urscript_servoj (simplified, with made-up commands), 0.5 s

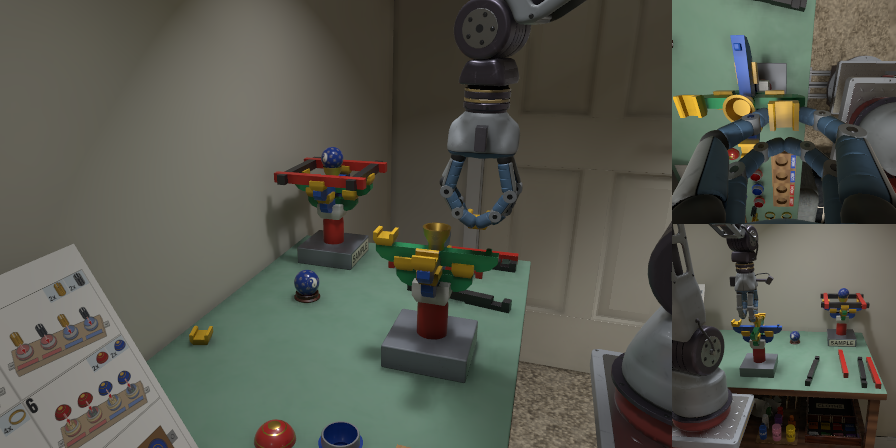R joints 17 -12 136 0 56 161, 577 -85 1023, 1 -1 -100, -100 -3 -1, 26, tips 18 -21 147, 18 21 146, -18 6 141, -18 -6 141. Torso joints 345. Base. Camera 494 672 1263, 35 -88 -32, -93 -36 -2
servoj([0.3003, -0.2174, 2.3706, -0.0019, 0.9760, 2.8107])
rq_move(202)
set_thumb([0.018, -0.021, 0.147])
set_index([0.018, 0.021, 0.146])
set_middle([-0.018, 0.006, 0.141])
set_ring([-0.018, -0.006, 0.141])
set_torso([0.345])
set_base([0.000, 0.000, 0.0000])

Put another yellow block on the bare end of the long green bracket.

servoj([0.3085, -0.2288, 2.4454, -0.0090, 0.9217, 2.8267])
rq_move(233)
set_thumb([0.018, -0.004, 0.140])
set_index([0.018, -0.003, 0.137])
set_middle([-0.018, -0.001, 0.138])
set_ring([-0.018, 0.001, 0.138])
